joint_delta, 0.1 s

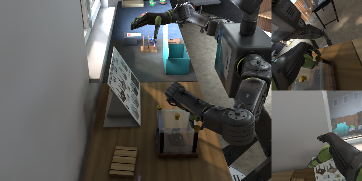R joints 95 59 -68 139 -140 67 -56, 455 -92 1278, 50 72 -48, 86 -36 35, 96, tips 15 -12 123, 21 106 124, 4 106 125, -13 107 122, -28 104 102. L joints 87 65 -97 127 121 -88 -99, 242 223 971, -1 -1 -100, 92 38 -1, 2, tips 3 -36 124, 27 -62 126, 6 -44 70, -9 -41 63, -22 -40 57. Torso joints 456. Camera 480 1144 1754, 1 -84 -54, -100 0 -2

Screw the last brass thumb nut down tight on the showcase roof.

L500499500500499501500498t496500500i504501499m500500500r500500500l500500500
